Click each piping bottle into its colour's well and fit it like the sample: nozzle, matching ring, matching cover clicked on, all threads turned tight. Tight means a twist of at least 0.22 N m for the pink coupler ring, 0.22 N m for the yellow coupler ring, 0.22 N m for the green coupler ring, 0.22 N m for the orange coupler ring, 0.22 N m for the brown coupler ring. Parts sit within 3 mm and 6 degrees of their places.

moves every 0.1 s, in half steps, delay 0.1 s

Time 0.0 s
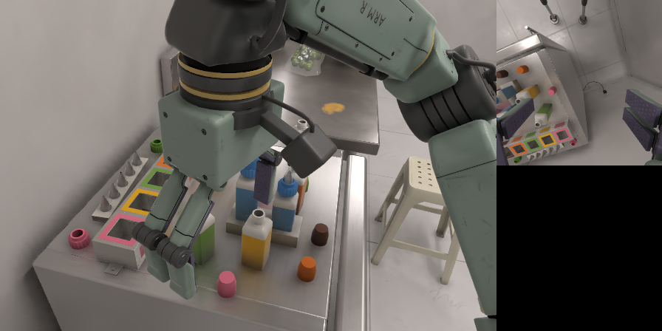C535 R497564314500600500441500419120e563546358

hold
B500499500
B501496502
B502492504
B503488506
B504485507
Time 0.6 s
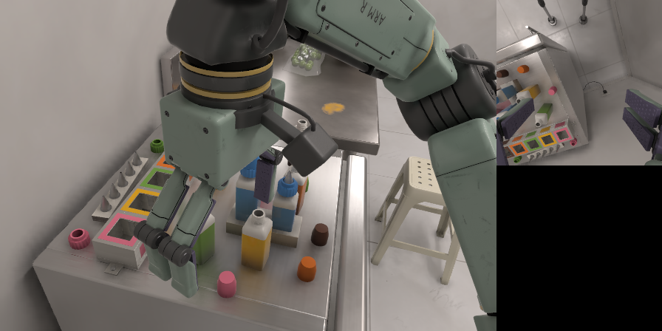C535 R498564315500600500441500419120e563546360

B505481509
B505477511
B506473513
B507471514
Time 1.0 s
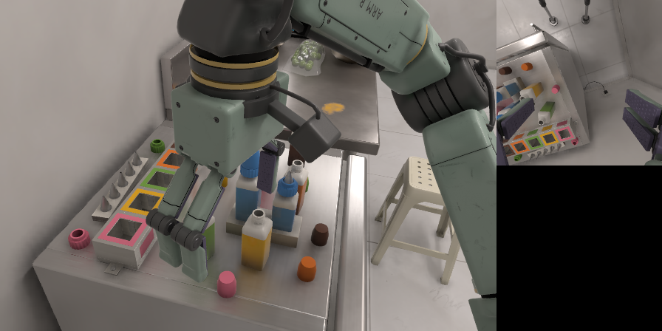C535 R499564320500600500444500417120e564546367

B508469514
B509466516
B509463518
B509462518
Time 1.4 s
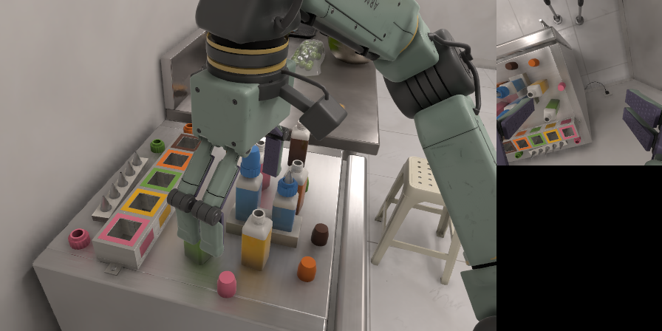C535 R502564328500600500448500415120e564546378

B510460519
B511458520
B511457520
B511456521
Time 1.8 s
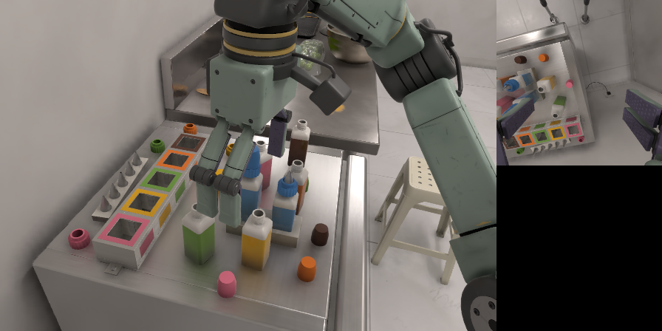C535 R504564337500600500453500412120e563546392

B511456522
B511456521
B511456521
B511456521
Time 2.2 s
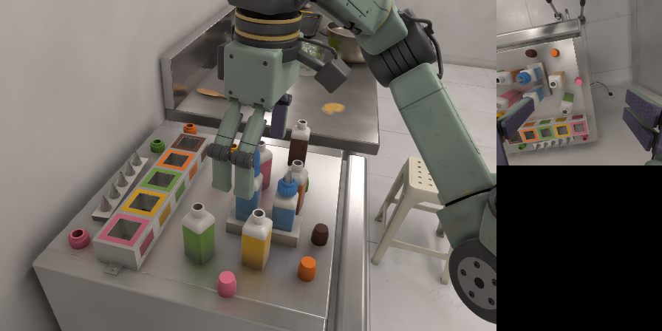C535 R506564348500600500459500409120e562546406

B510457520
B510460519
B510462519
B509463518
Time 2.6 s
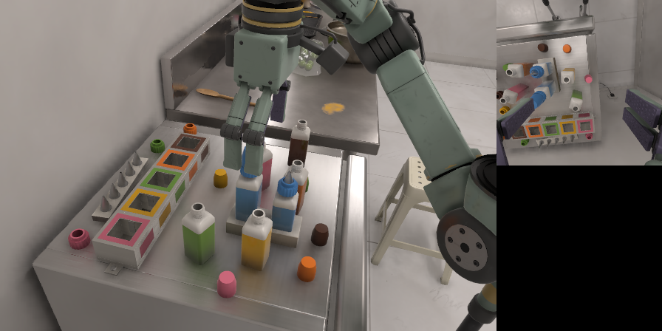C535 R508564358500600500464500407120e560546419

B509464516
B508467515
B507470515
B506474513
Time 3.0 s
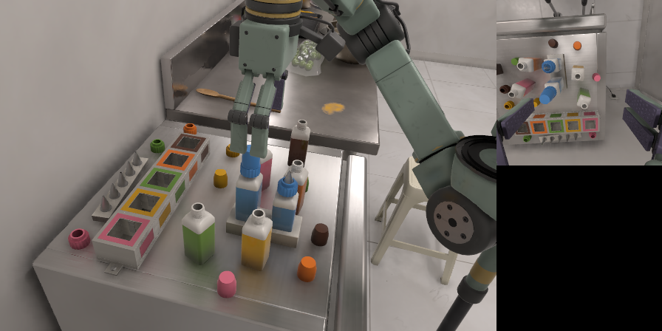C535 R509564366500600500469500405120e557546429

B506477511
B505480509
B504484507
B503488506
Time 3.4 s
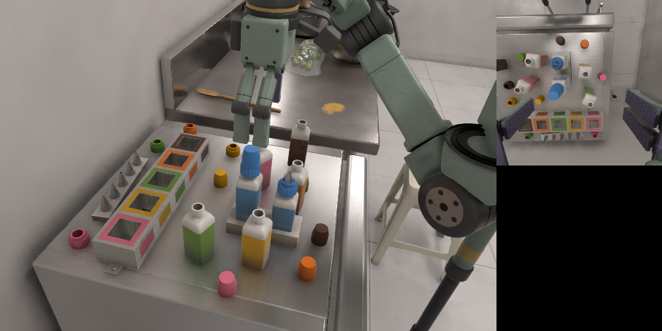C535 R509564372500600500472500404120e556546436

B502492504
B501495502
hold
hold
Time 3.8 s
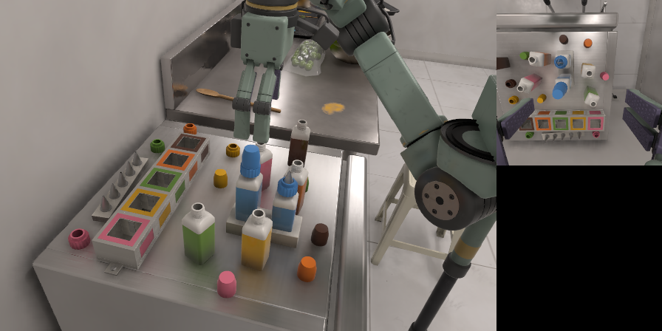C535 R509564373500600500473500404120e555546438

hold
R501510522500506500491
R502520546500512500481
R505528567500518500500
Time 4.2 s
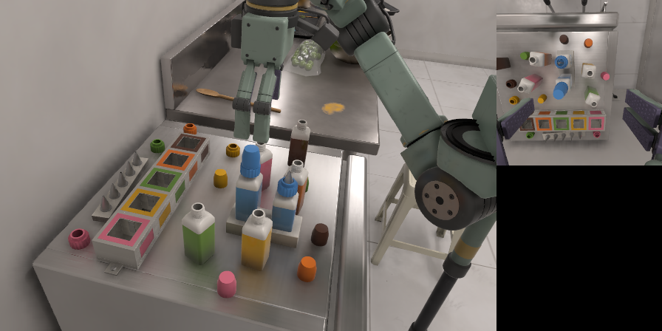C535 R509565376500600500470500405117e558548441

R507534580500520500478
R504538588500522500500e552534549
R504538588500522500485e554532543
R506540586501522498500e555528537
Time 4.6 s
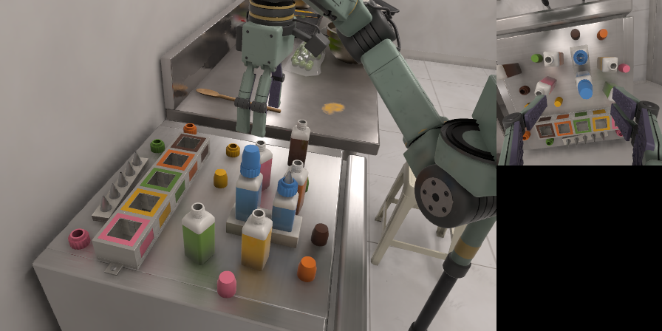C535 R510573394500600500456499410091e568556451

R506542586501522498485e569512529
R506548581500522500500e570510524
R506552570500522500486
R501558555500522500500
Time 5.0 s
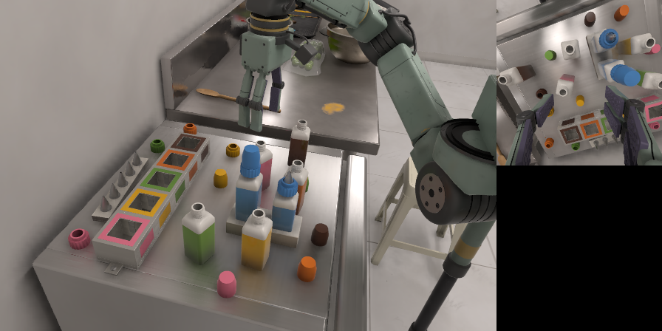C535 R512583412500600499441500419073e582560457

R501558536502520501490
R502552520502520501500
R500540507500516500500
R500520500500508500500
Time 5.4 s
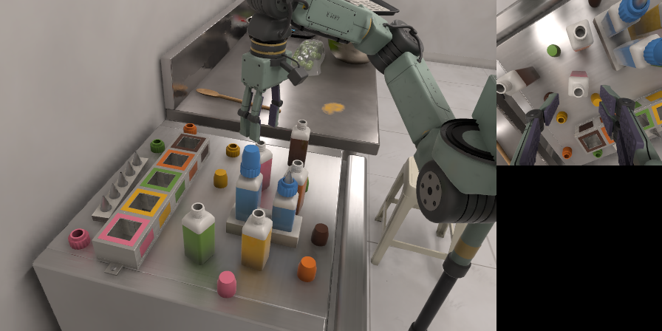C535 R512595419500600500430500429060e586566460

hold
R500500500
hold
R500504500
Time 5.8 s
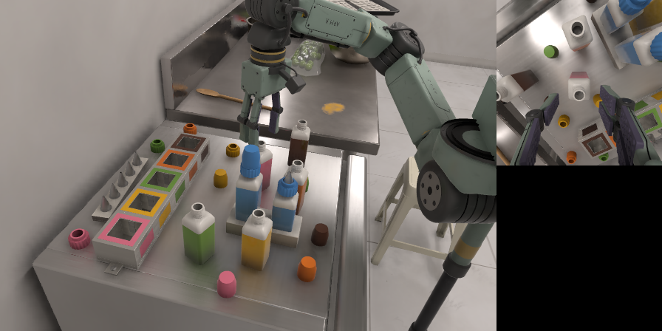C535 R512596419500600500428500431060e587566460

R500524500
R500546500
R500558500e506524509
R500558500e517504503
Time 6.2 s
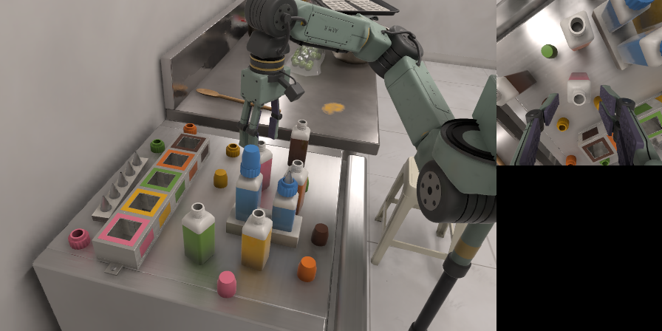C535 R512603419500600500428500431060e587570462

R500550500e518488497
R500540500e513492498
R500524500
R500514500
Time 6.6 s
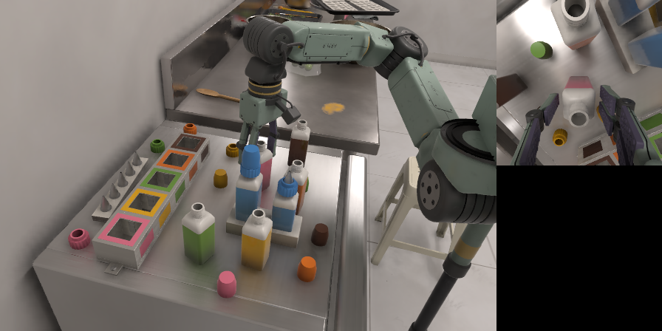C535 R512613419500600500428500431060e590569462

hold
hold
R500500500500500500472
hold
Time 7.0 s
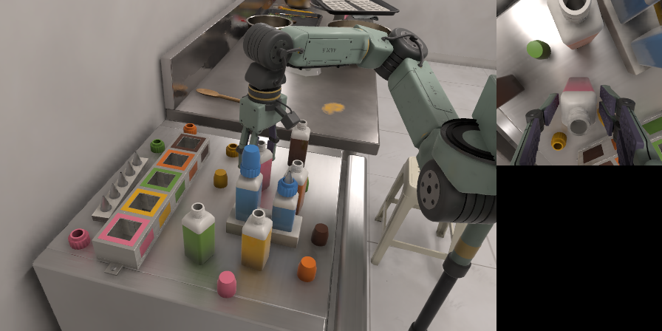C535 R512614419500600500428500431060e590569462

R500502500
hold
hold
hold
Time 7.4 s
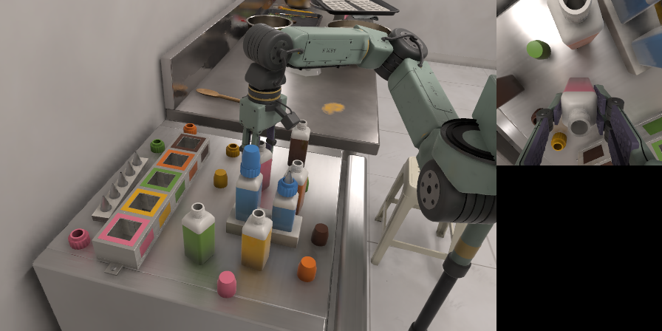C535 R512615419500600500428500431041e590569462

hold
hold
hold
hold
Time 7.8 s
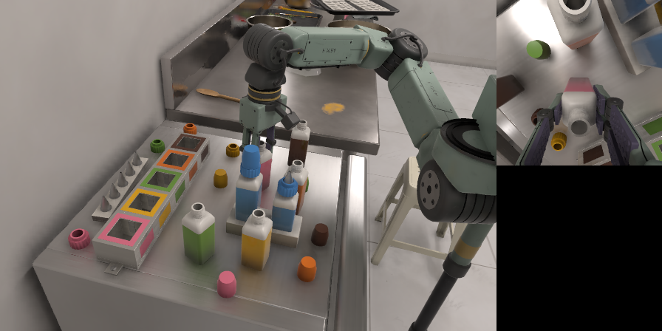C535 R512615419500600500428500431040e590569462

R500500500500500500490
hold
hold
hold
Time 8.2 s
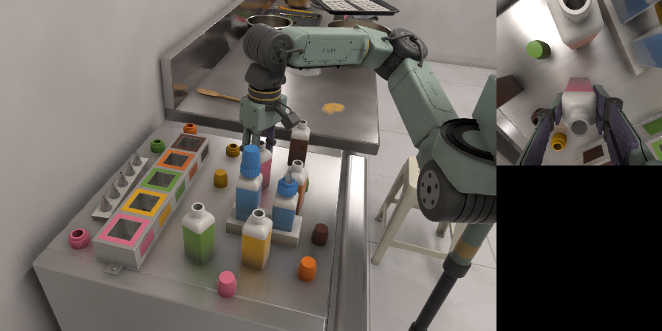C535 R512615419500600500428500431039e590569462

hold
R497480498
R491462492500502500500
R469458474500510500500
R445462456500520500500
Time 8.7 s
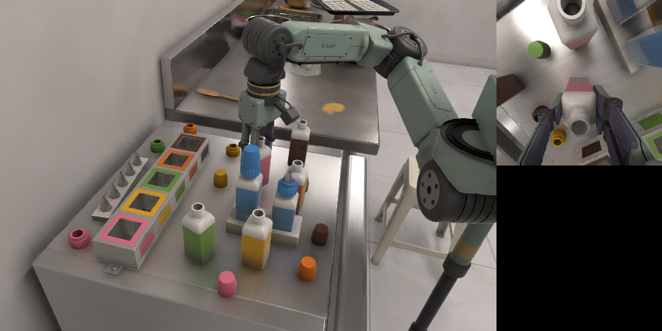C535 R510609418500600500427500432039e586566460

R429468444500528500500
R421472437502534501500e407472461
R419474433502538501500e400488459
R419476433500538500500
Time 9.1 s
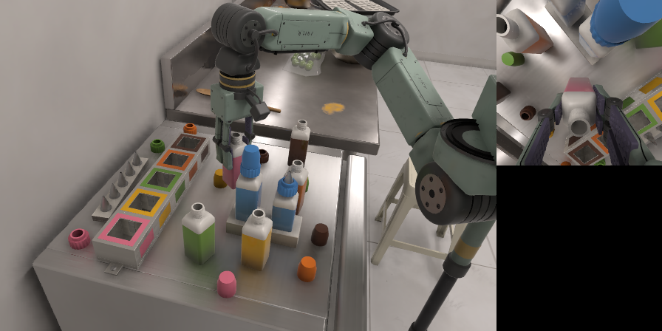C535 R495603405501600500414501450039e566559452

R420478436499536502500e411490450
R420478436501536503500e412502448
R420478436501538503500
R419478433499538502500
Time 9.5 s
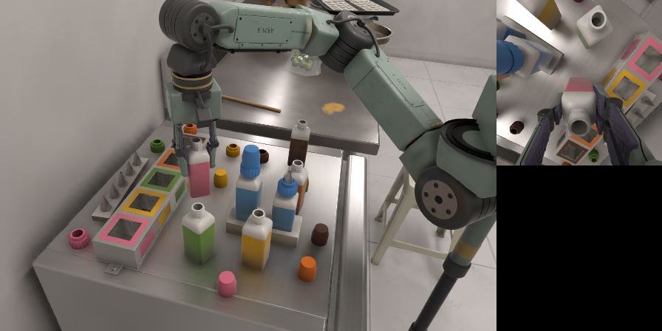C535 R477598391501600500403501476039e546557439

R421478434499536502500
R421480437501536503500
R425490439501538503500
R436504448501538503500
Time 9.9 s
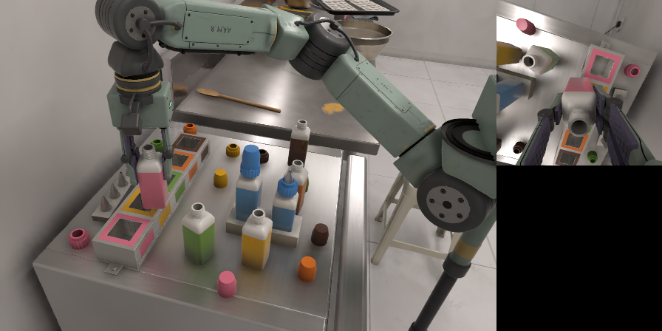C535 R459594377501600500400501504039e531555422

R456520468501532503500
R476528485499524502500
R490520496500514500500
hold
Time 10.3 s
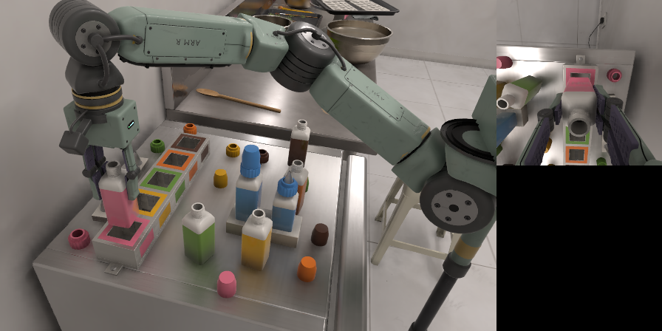C535 R451598371500600500403500525040e527557416

hold
R502500501
hold
R501510498
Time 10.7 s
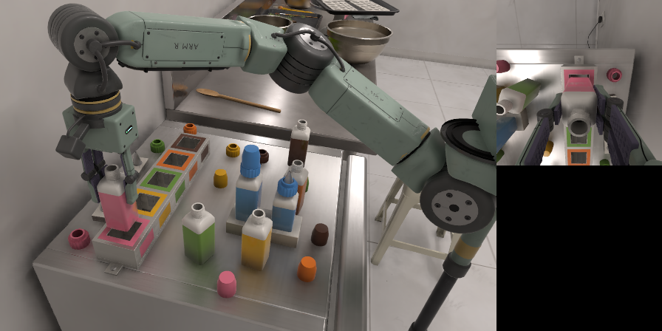C535 R451598371500600500403500526041e527557416

R501520498
R500522500
R500520500
R500522500
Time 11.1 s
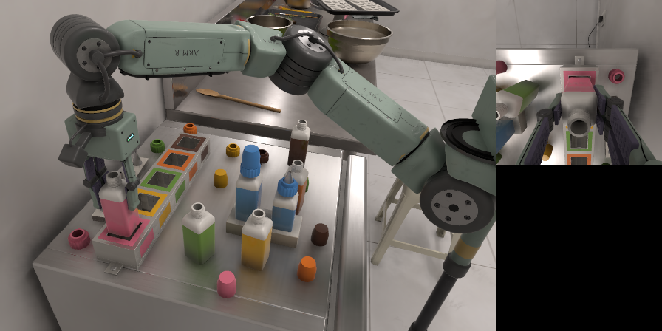C535 R451602371501600500403500526041e526559418

R500528500
R500530500
R500528500
R500524500
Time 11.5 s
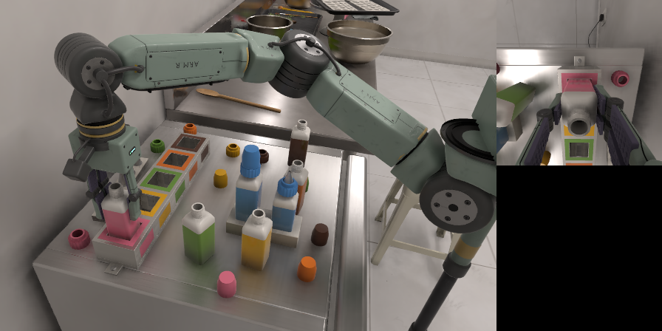C535 R451609371500600500403500526041e526562419

R500522500
R500522500
R500520500
R500526500
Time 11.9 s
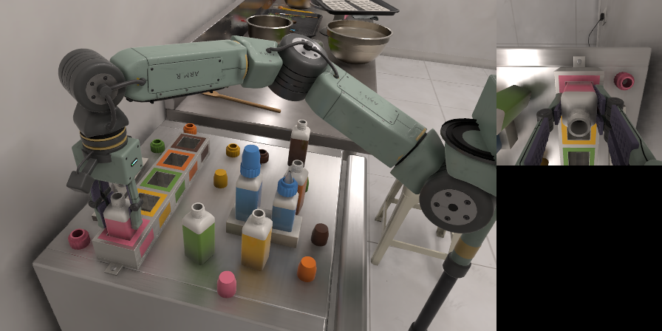C535 R451612371500600500403500526041e526563420

R500532500
hold
hold
R500520500
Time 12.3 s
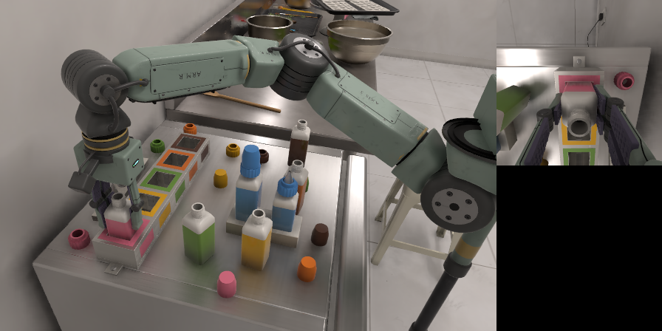C535 R451613371499600500403499526041e526563420

R500510500
R500502500
R500496500
hold
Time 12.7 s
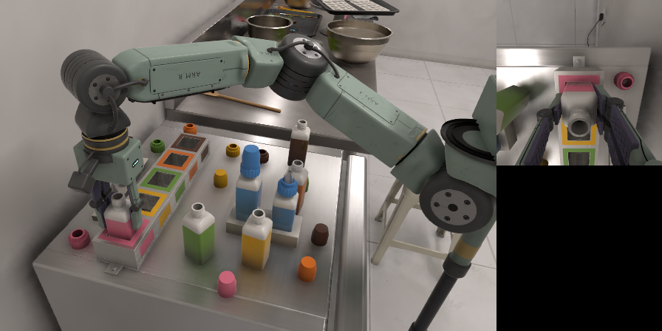C535 R451613371499600500403499526041e526563421

hold
R500498500500500500500
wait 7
R500500500500500500513
hold
hold
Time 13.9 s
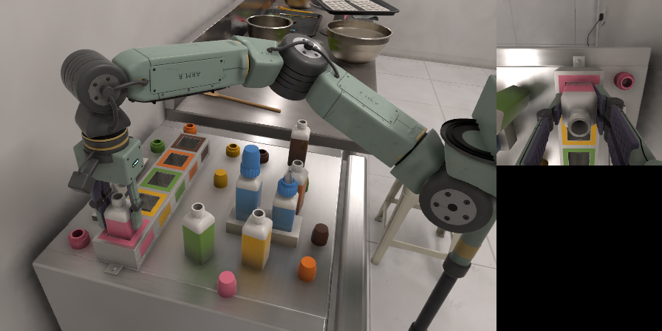C535 R451613371499600500403499526044e526563421

hold
hold
hold
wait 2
R500470500
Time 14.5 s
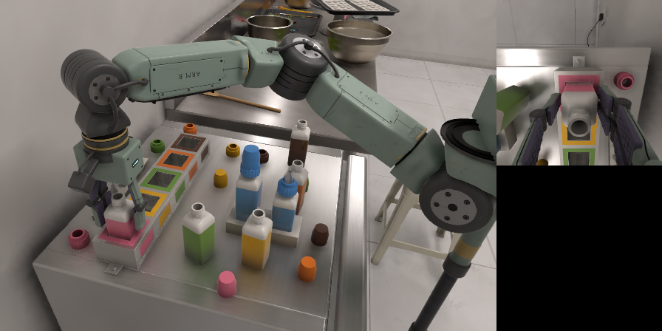C535 R451613371499600500403499526054e526563421

R500438500499502497500
R501416498500504500500
R507416497500504500500
R530434497500504500500
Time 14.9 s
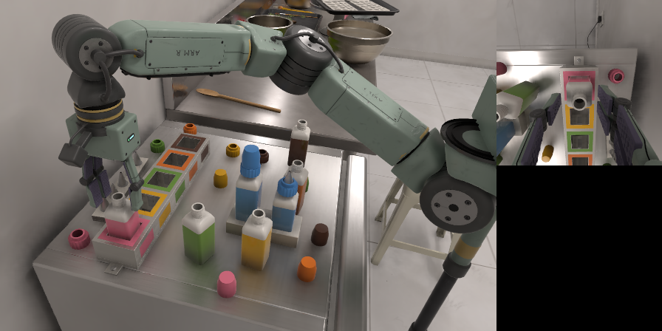C535 R452597371500600500404500528054e527557417

R557456495500506500504e523490528
R583478495500506500500e535496550
R601494492501504498506e546494559
R609504492501504498500e540510560
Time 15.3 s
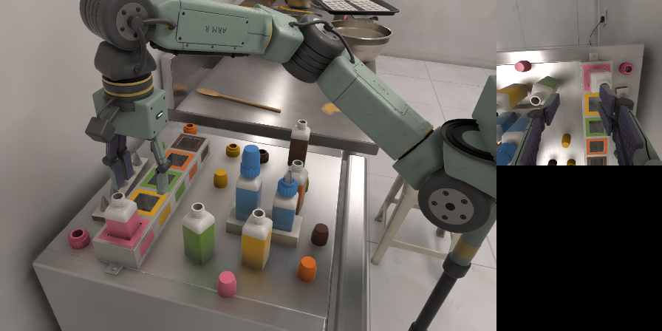C535 R468591369499600500405499532060e535554426

R612506490499504497500e540516558
R610508490499506497500
R611508491499506497500
R607510491499504497500
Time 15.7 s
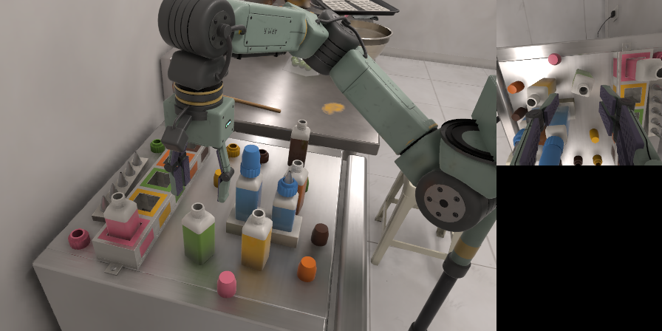C535 R492592367499600500406499535060e545555437

R599516493499504497500
R574520494499504497500
R548520495
R523514498499502497500
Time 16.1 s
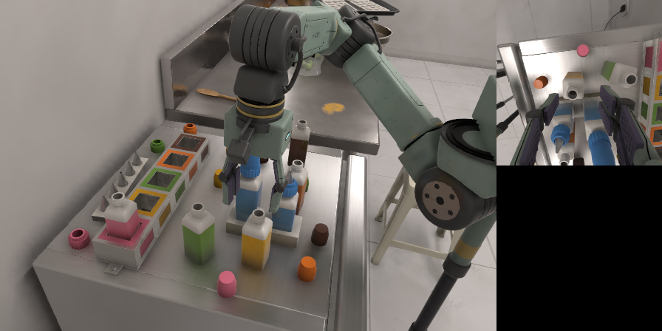C535 R509596365499600500407499537060e552555442

hold
hold
hold
R500524500
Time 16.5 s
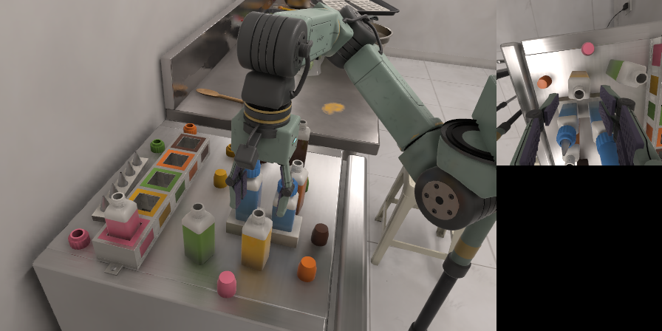C535 R510596365500600500407500538060e553555442

R500550500
R500560500
R498560499
R500550500
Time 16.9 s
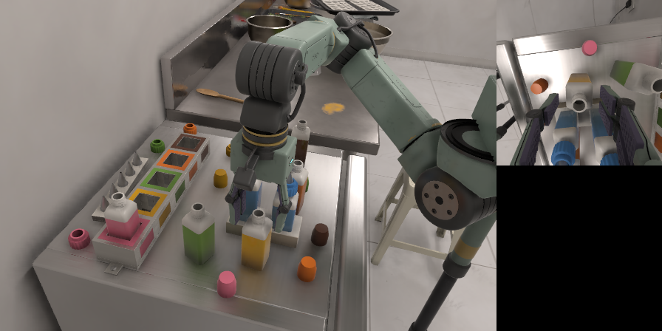C535 R509608365500600500407500538060e551559444

R500538500
R500524500
R500514500
R500506500
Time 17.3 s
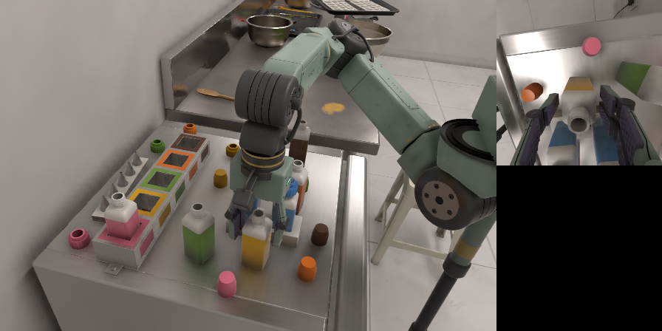C535 R509614365500600500407500538060e551562445

hold
R500500500500500500472
hold
hold
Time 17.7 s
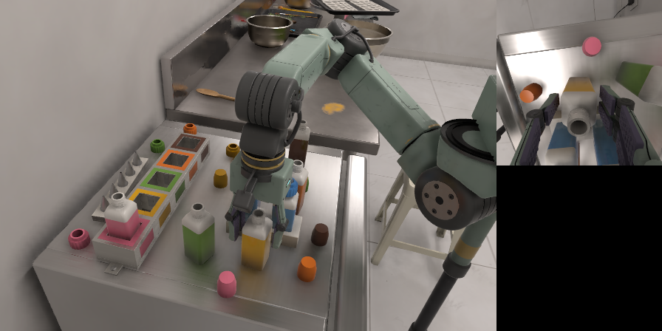C535 R509615365500600500407500538054e551562445

hold
hold
hold
hold
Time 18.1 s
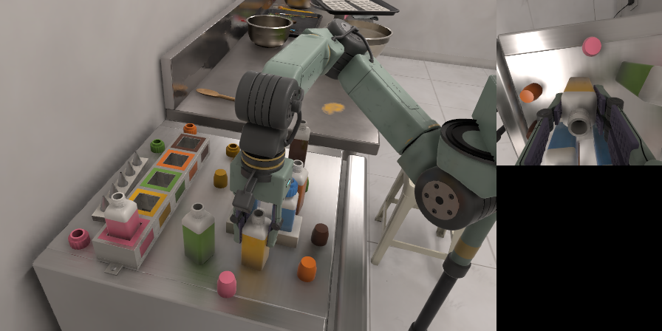C535 R509615365500600500407500538041e551562445

hold
hold
R500502500500500500490
hold
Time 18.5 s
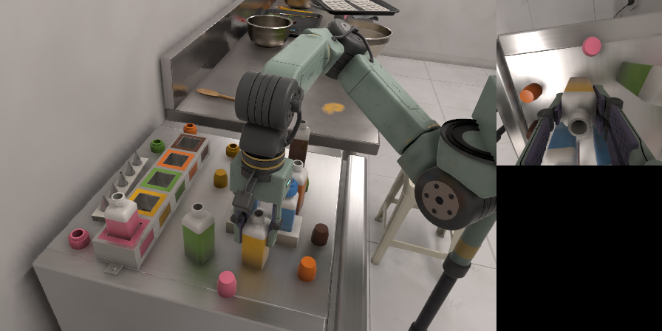C535 R509615365500600500407500538040e551562445

hold
hold
hold
R500476500
R500448500
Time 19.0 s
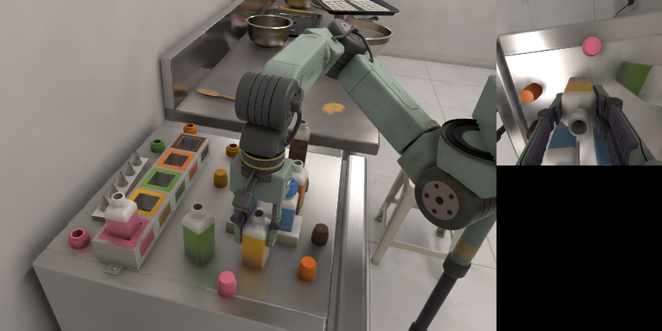C535 R509613365500600500407500538039e551561445

R500420500
R500404500500498500500
R493408503500496500500
R485420505500496500500
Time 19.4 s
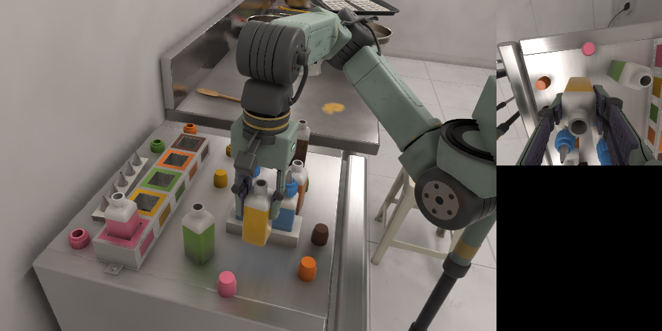C535 R509594366500600500407500537039e552554442

R472432511500496500500
R459444517
R445462525500496500500
R433478529
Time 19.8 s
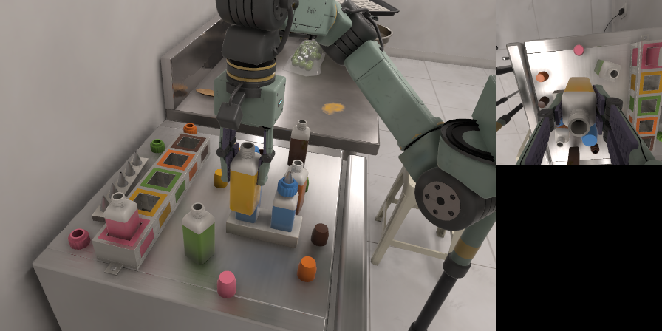C535 R501582369501600500406501534039e550551438

R420490535502496501500
R413496538501496503500
R405500540
R404502541502496501500
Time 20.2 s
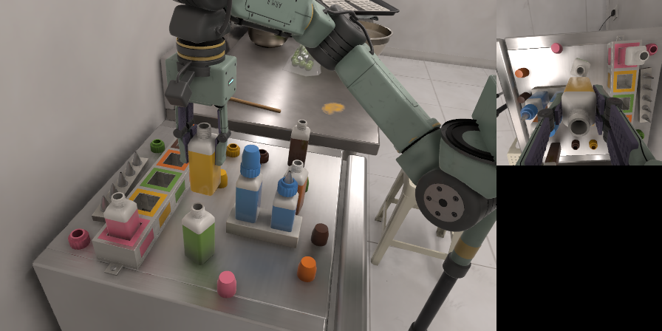C535 R482580377501600499405501532039e543554434

R406506541502496501500
R410510538501496503500
R423524532501496503500
R439538526
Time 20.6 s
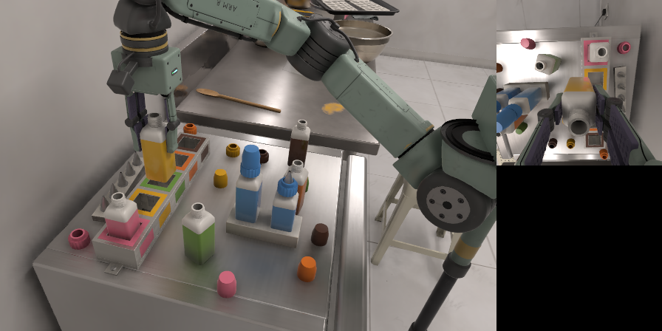C535 R463583386501600499404501529039e534557428

R458552519501496503500
R471562513
R484558507
R494544501500498500500
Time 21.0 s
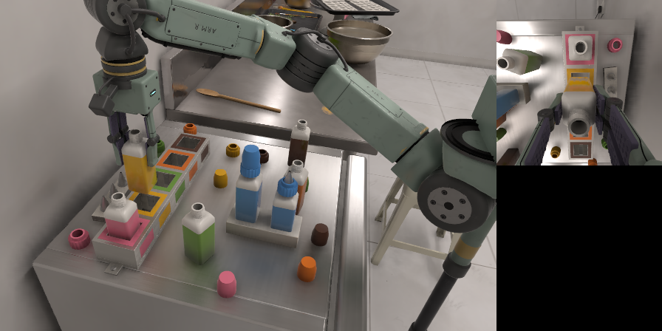C535 R456595389500600500404500527039e532563429

R500522500
R500506500
hold
hold
R501508498
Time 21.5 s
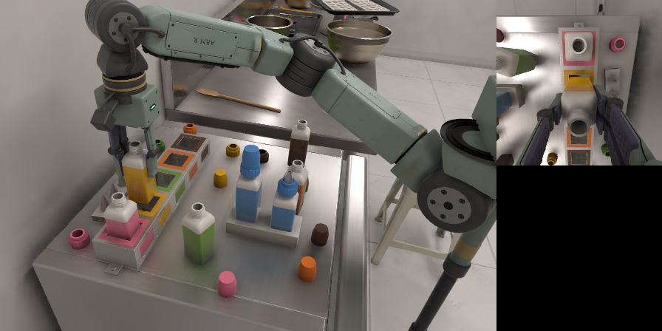C535 R456598389500600500403500526041e532565430

R503518499
R502522501
R499520502
R500522500
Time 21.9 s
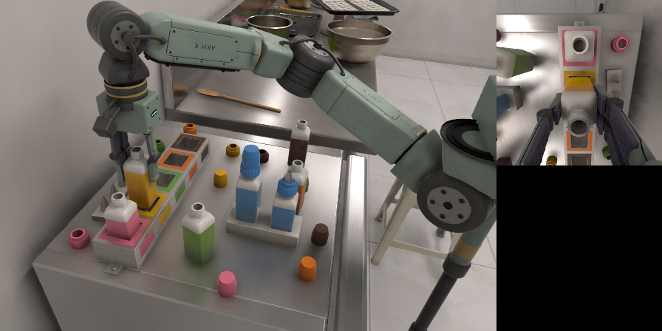C535 R456602389500600500403500526041e532567431

R500526500
R500528500
R500530500
R500528500
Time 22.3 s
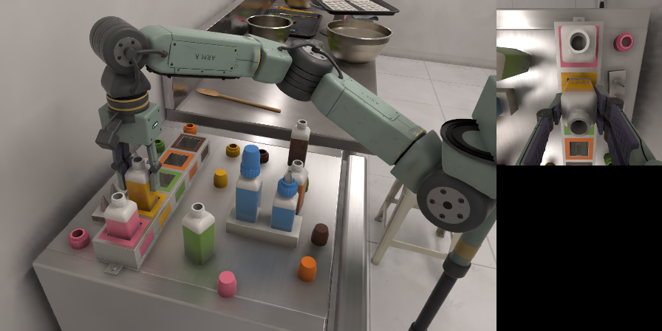C535 R456608389500600500403500526041e532570433

R500524500
R501520498
R500518500
R500524500
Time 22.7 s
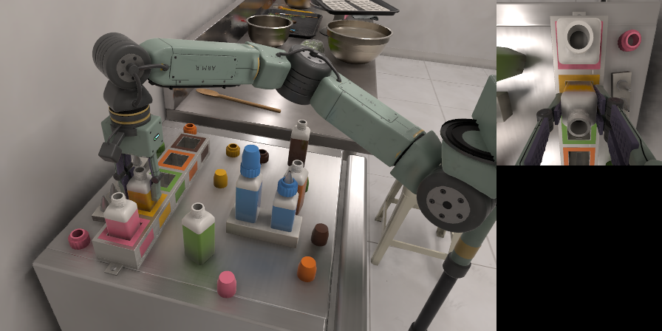C535 R456612389500600500403500526041e532572434

R500530500
hold
hold
R497520501
